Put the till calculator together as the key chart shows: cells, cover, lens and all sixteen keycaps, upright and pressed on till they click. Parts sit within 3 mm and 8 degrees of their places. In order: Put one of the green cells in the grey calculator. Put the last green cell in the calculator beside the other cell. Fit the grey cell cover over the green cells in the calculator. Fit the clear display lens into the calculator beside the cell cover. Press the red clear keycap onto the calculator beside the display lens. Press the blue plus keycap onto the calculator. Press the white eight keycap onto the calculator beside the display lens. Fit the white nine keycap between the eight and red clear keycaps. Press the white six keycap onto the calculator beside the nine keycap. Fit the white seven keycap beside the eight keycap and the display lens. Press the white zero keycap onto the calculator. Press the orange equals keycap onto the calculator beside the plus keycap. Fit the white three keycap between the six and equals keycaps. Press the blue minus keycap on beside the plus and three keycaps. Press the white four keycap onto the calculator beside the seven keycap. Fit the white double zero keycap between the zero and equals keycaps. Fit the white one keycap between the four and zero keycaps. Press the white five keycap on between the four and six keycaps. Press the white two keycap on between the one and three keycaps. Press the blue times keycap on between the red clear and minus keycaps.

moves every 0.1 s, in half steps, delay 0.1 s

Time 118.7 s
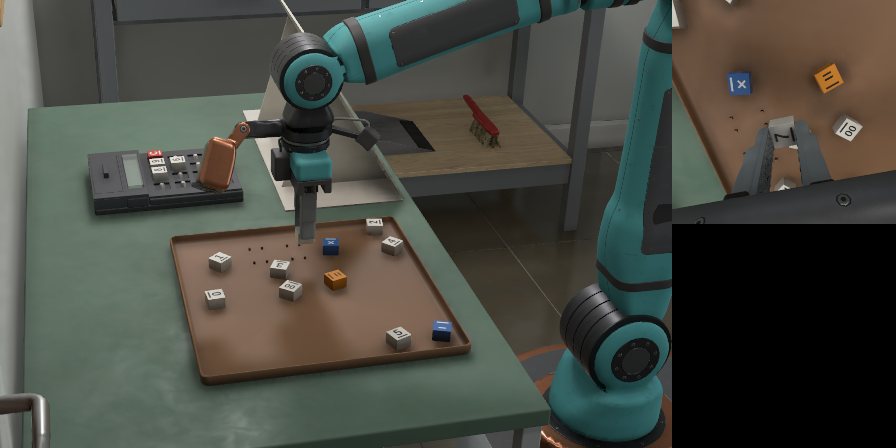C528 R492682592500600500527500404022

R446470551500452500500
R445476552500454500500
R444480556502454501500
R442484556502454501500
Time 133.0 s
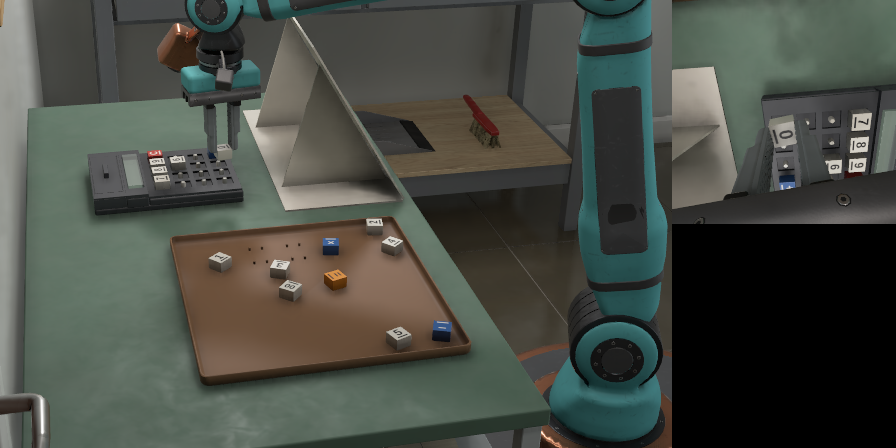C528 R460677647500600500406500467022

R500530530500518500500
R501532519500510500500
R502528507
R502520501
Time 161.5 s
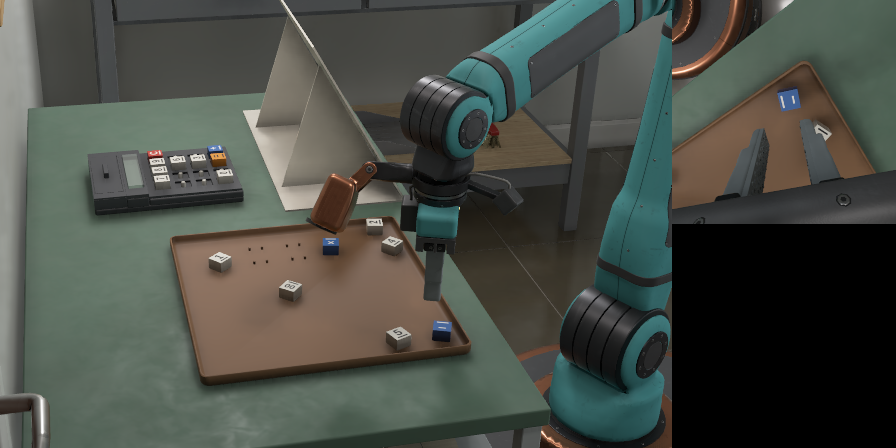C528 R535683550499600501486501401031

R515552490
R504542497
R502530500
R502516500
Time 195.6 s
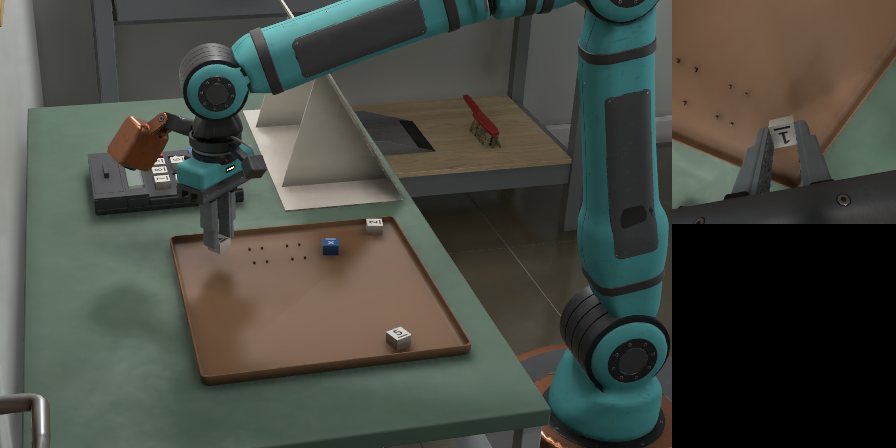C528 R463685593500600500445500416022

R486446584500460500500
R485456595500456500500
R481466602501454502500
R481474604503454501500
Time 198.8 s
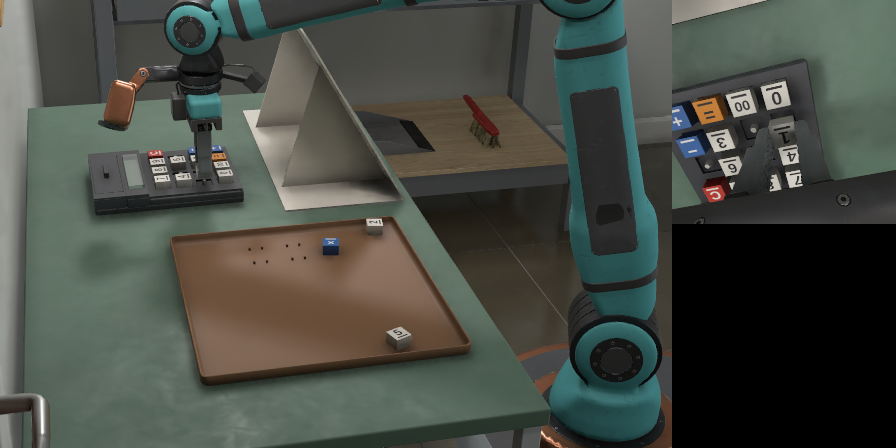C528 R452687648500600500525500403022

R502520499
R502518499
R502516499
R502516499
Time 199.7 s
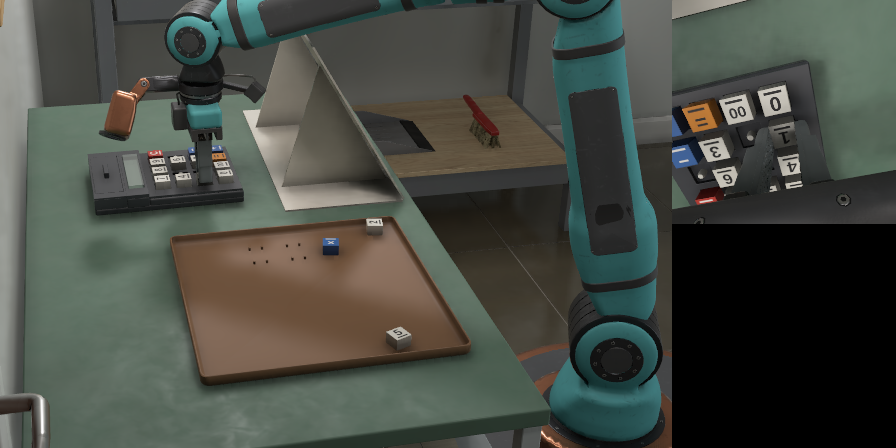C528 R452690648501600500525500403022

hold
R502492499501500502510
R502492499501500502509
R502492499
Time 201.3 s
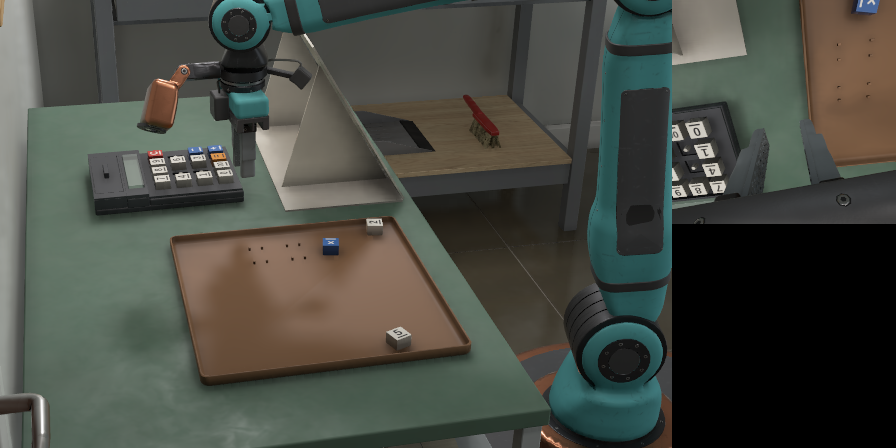C528 R471675620500600500533501406031

R577498388500488500500
R578498387498490499500
R578498387498490499500
R578498388498490499500
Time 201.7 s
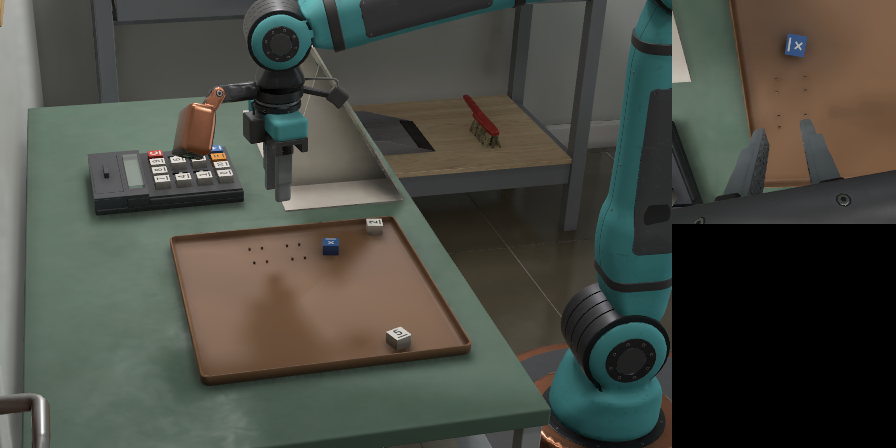C528 R484675601500600501540501408031

R578498388498488499500
R578498388498488499500
R577498386498488499500
R578500387498490499500
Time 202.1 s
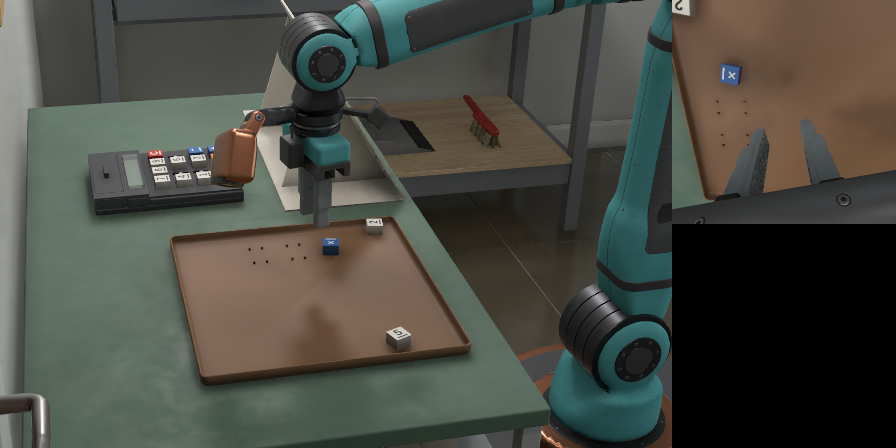C528 R498674582500600501546501411031

R578504387498490499500
R577508389498490499500
R575518393498488499500
R572526398498488499500
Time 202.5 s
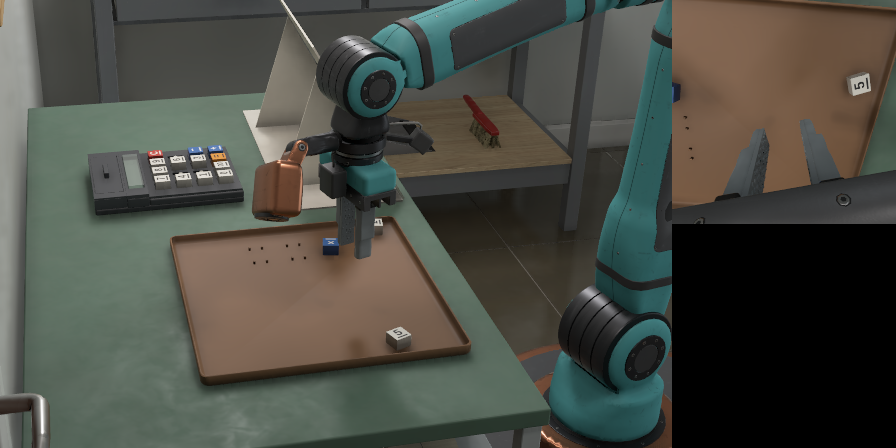C528 R512676560500600501553501415031

R562538411
R553546425497494501500
R539554444498496499500
R527556463
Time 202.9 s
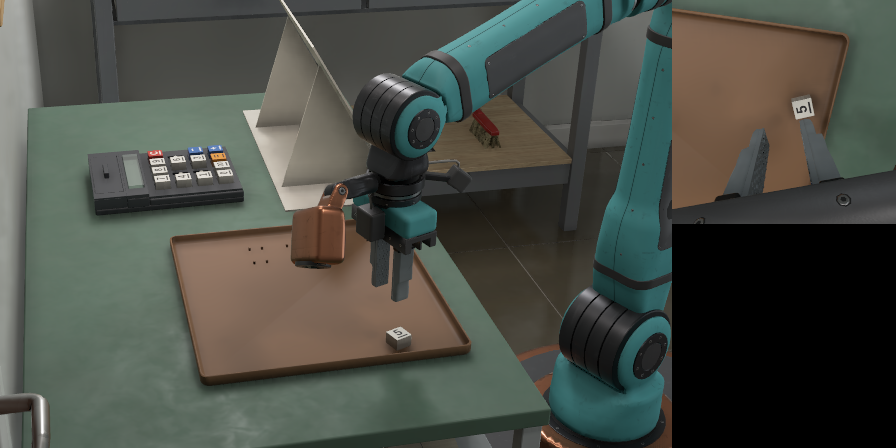C528 R522683546499600501556501417031

R514554480498498499500
R506548492
R503534499
R502522501
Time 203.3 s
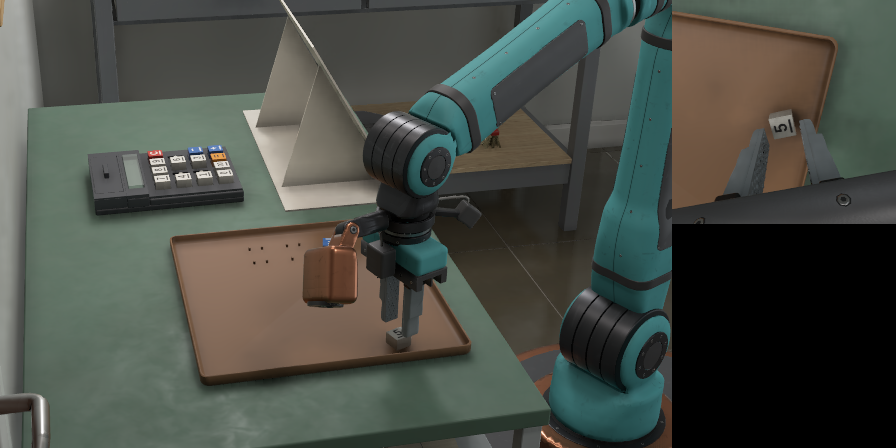C528 R523692543500600500557500418031

R502510501
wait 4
R500498503
hold
R499498504
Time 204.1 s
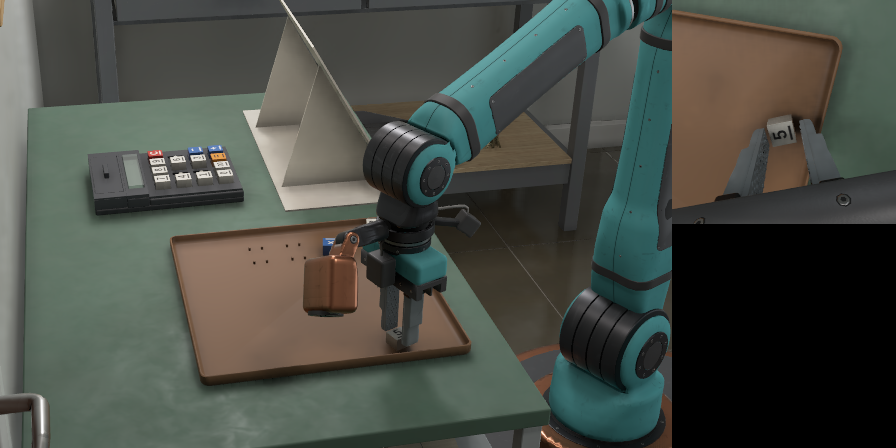C528 R523694543500600500557500418031

hold
hold
hold
R502498501500500500469
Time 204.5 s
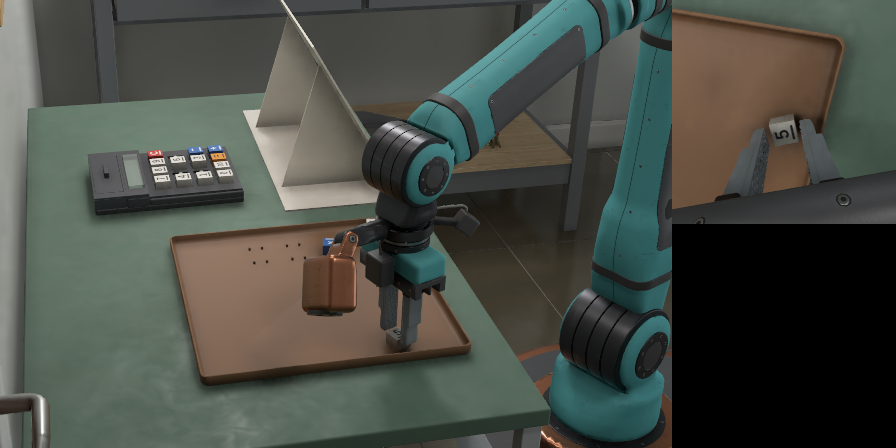C528 R523694544500600500557500418031

hold
hold
hold
R502496501
R502484501
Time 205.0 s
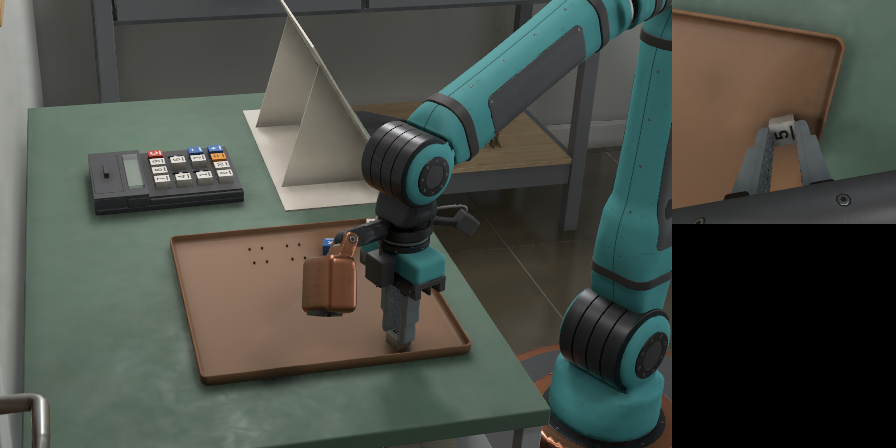C528 R523694544500600500557500418022

R500470503
R496450509500498500500
R487436522500494500500
R471430545500488500500
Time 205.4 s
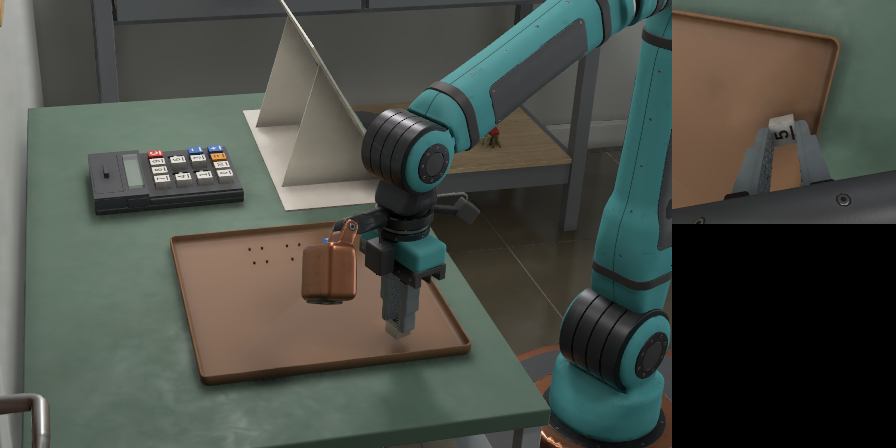C528 R523689544500600500558500418022

R451430568500480500500
R436444589500472500500
R428456601502468501500
R424472609502466501500
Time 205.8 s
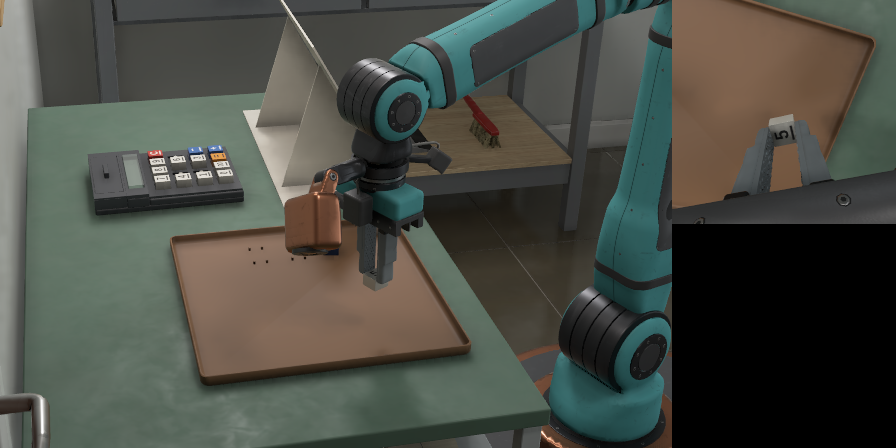C528 R513677558500600499569499428022

R421480610501464501500
R420490613501464501500
R419496612501464502500
R418498614503464500500
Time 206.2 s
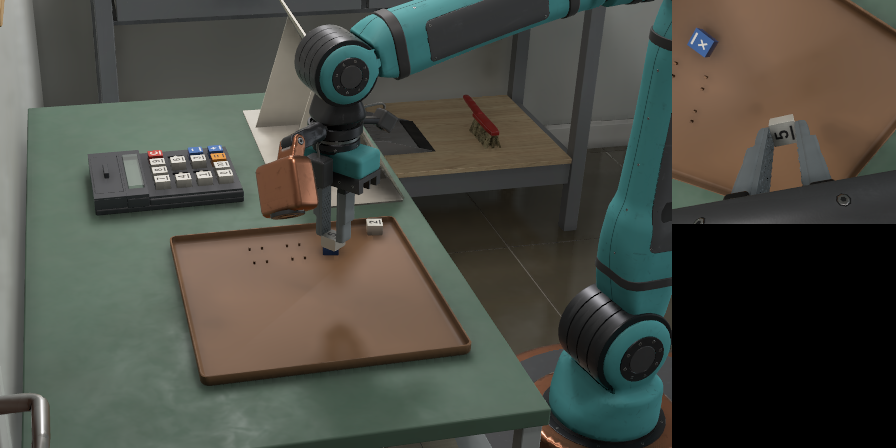C528 R501675575500600499582499442022

R418500612503464501500
R418500613503464501500
R419500612501464502500
R420498613501464502500
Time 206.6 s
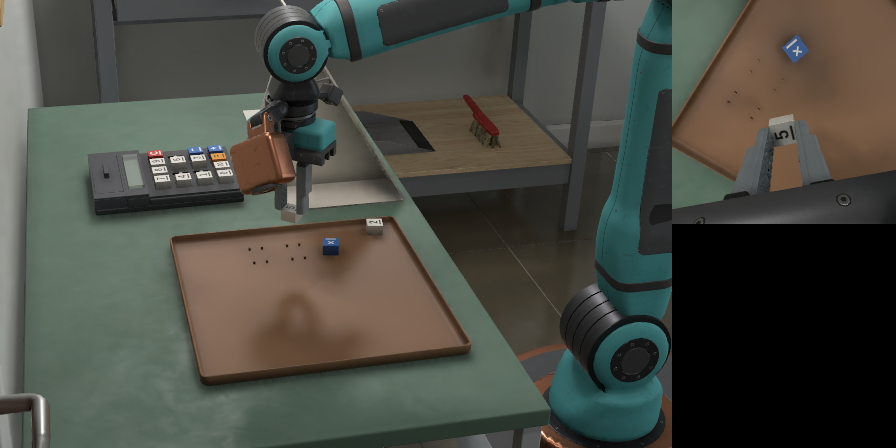C528 R486675594500600499592500461022

R419500613503464501500
R419500613503464501500
R418500613502462501500
R418500613502462500500
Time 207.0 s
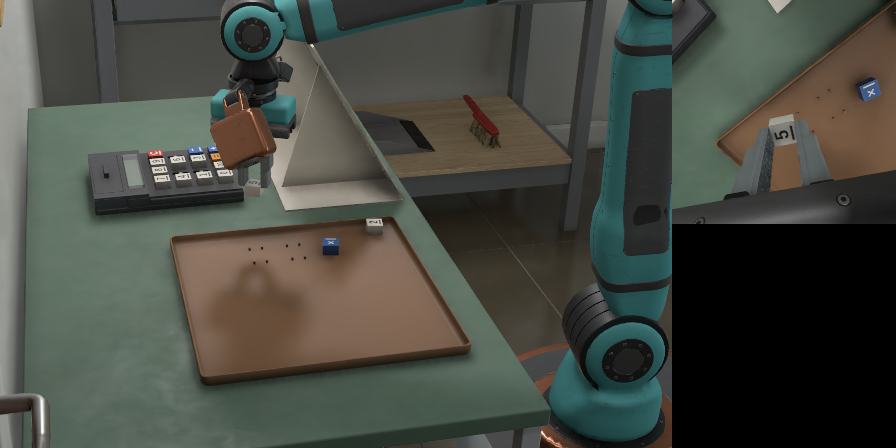C528 R472675613500600499598500482022

R420500613502464500500
R418500612502464500500
R420500609502464500500
R422502605502466502500
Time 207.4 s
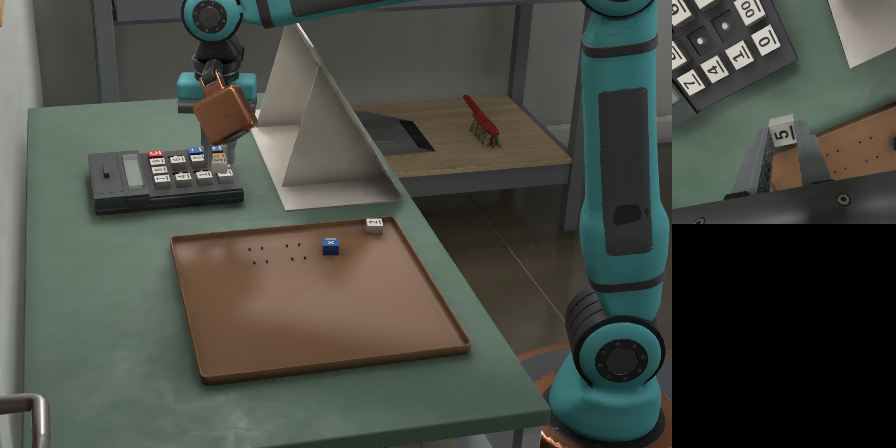C528 R458675632500600499600500504022

R429506599502470502500
R437514587502476502500
R447524572502482500500
R463534550
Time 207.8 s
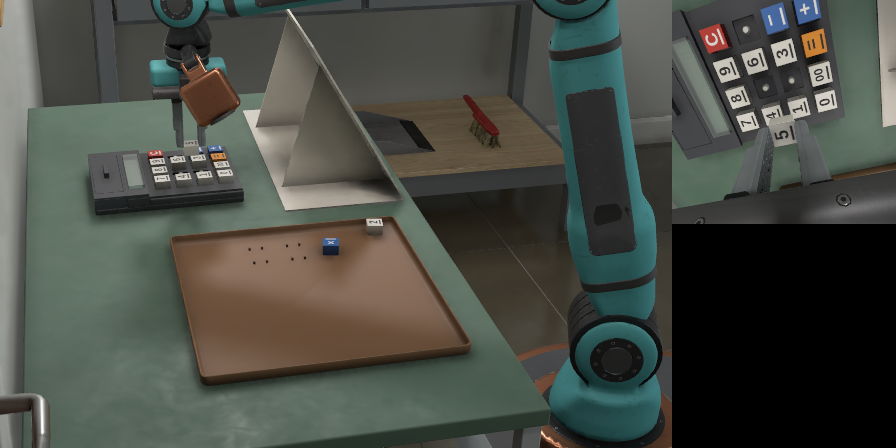C528 R445677650500600499597500522022

R479538530502494500500
R491534512
R499524504
R500512500
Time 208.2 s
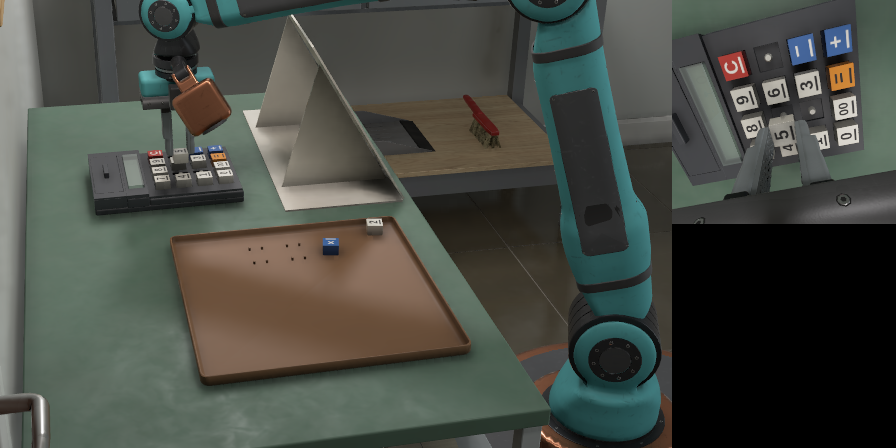C528 R442683654500600500597500525022

R502504499
hold
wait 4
R503496497
hold
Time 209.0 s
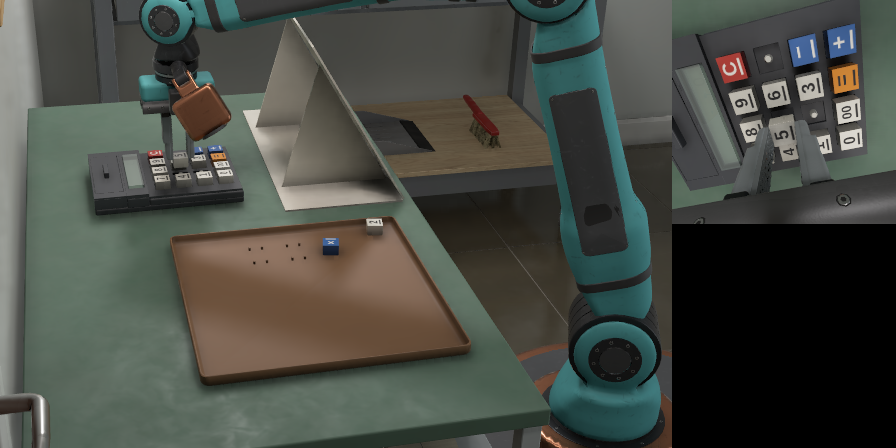C528 R442684654500600500597500525022

hold
R503498497
hold
hold
R502504499
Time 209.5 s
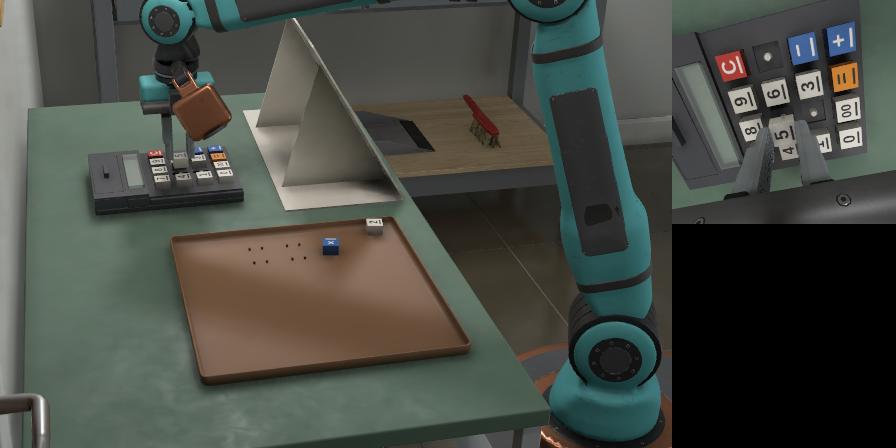C528 R442684654500600500597500525022

R502512499
R502518499
R500516498
R500512498
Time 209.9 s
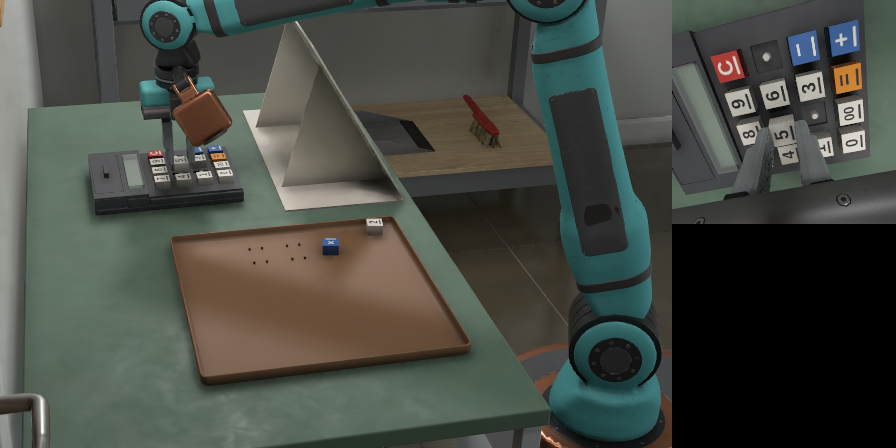C528 R442687654500600500597500525022

R502508499
hold
hold
hold
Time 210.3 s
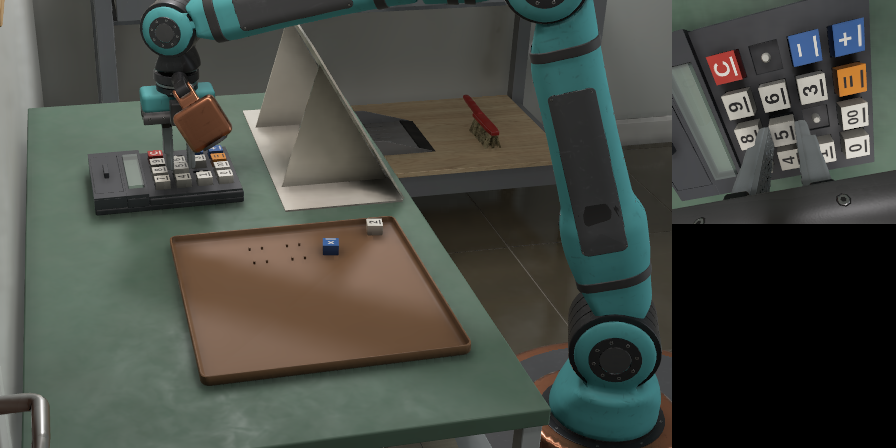C528 R442688654500600500597500525022

R500498498500500500510
R500498498500500500509
hold
hold
hold
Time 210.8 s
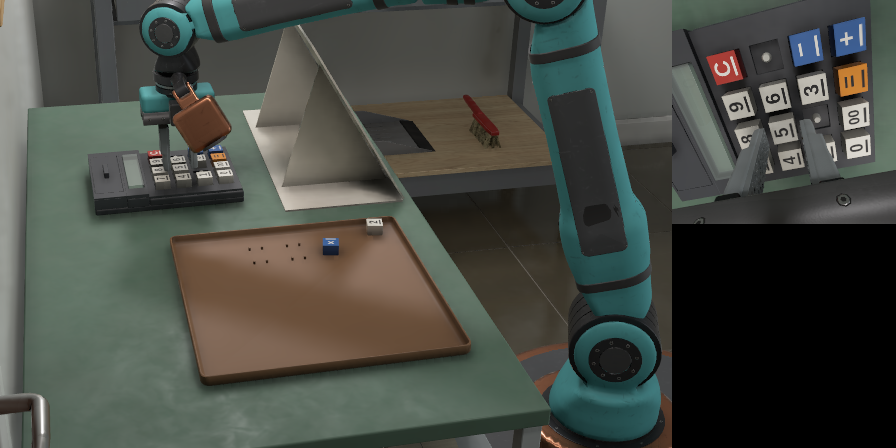C528 R442688654500600500597500525031

R502492500
R504486501
R514484503
R524488504
R530494506
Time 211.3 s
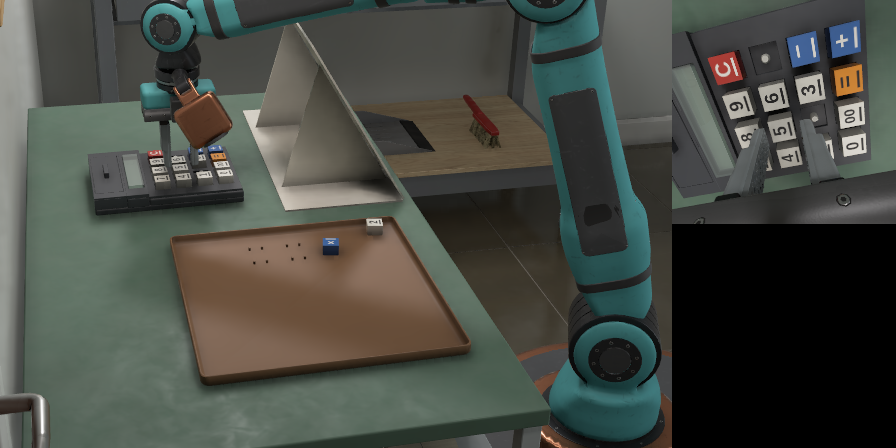C528 R443687654500600500597500525031

R530500506
R520510503
R512516501
R502520499
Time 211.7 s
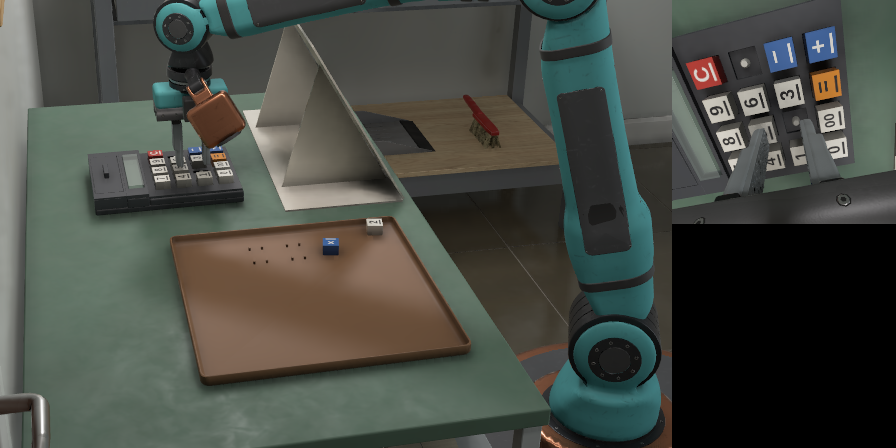C528 R447688655500600500597500525031

R502518500
R502516500
hold
hold
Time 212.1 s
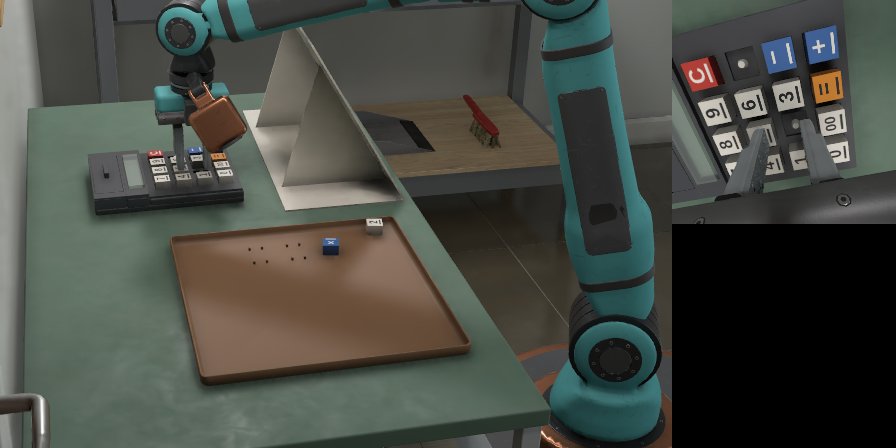C528 R447689655499600500597501525031

R502506499
R502494499
R507478496
R513460491501502498500
R520440485
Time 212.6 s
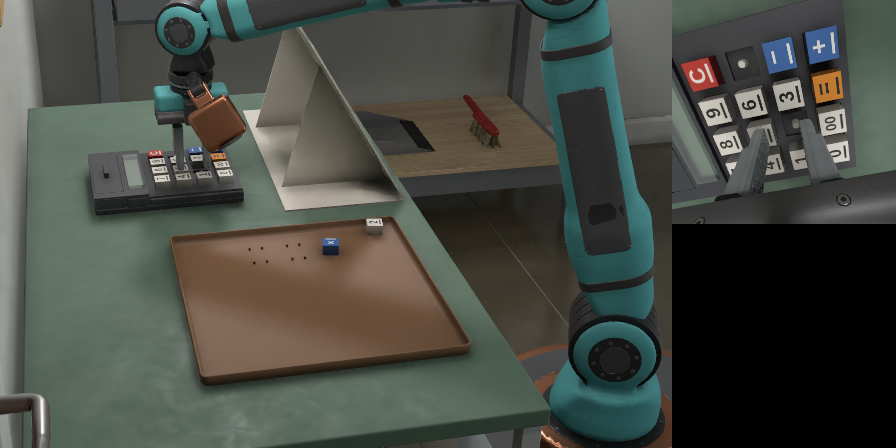C528 R447688655500600500597500525031

R525428482500504500500
R533420475
R541414469500504500500
R551408461500504500500
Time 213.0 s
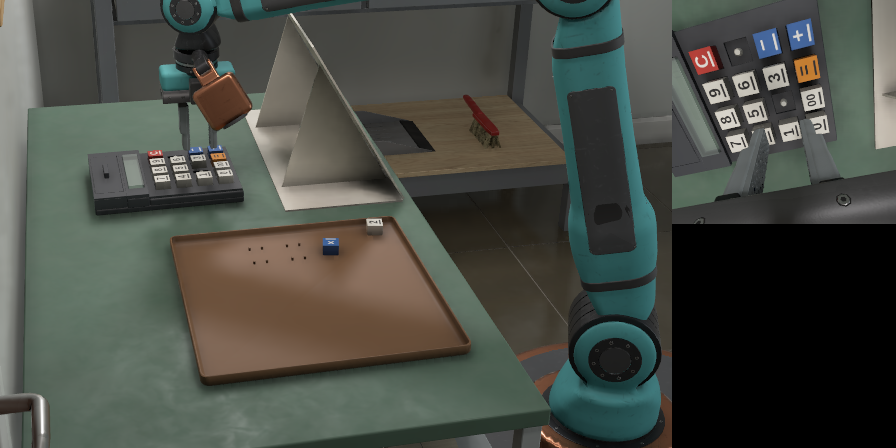C528 R451676652500600500597500523031

R560402455500506500500
R570402446500506500500
R578404441500508500500
R587410436500508500500
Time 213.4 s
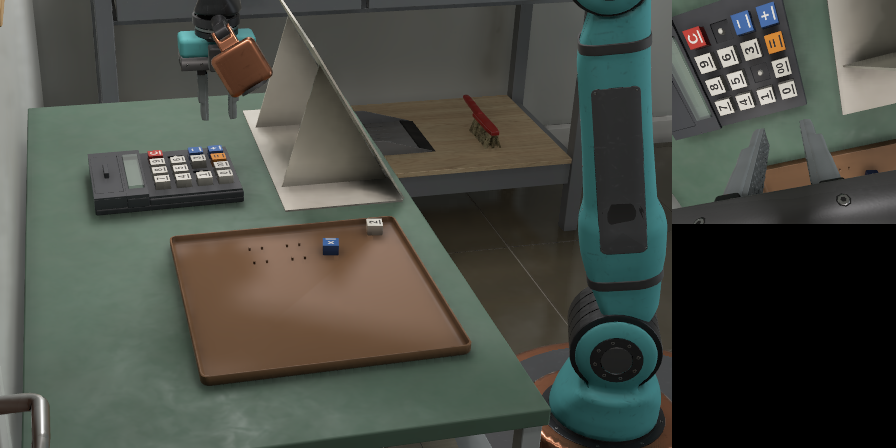C528 R460662645500600500598500520031

R592422434500508500500
R602444433500508500500
R610470433500508498500
R615506439498508498500
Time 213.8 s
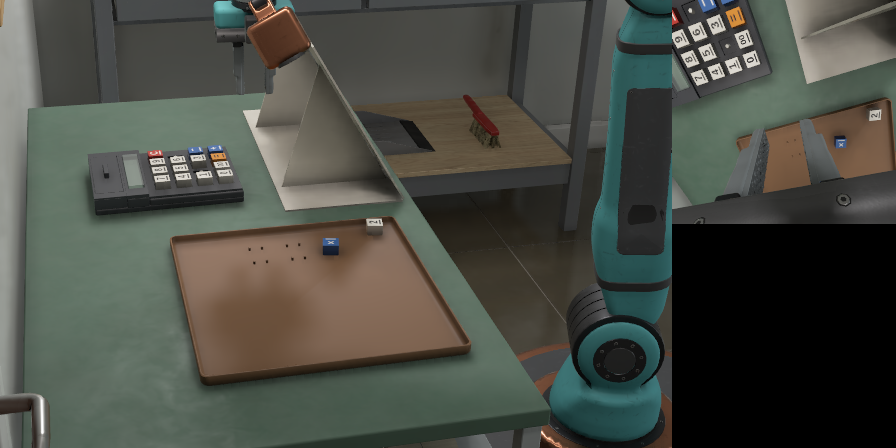C528 R475648634499600500599501516031

R614536447498506498500
R610564458498506500500
R605580466500506500500
R596592473
